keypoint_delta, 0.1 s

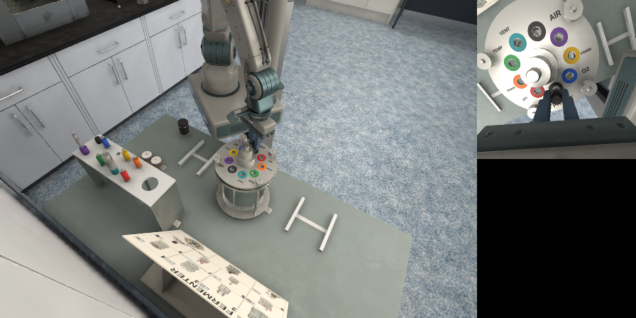R 69 582 548, -1 100 0, -58 0 81, 17. Base. Camera 840, 2 77 64, 100 -3 0

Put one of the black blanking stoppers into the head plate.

R500506500490500514510500486 B500500500
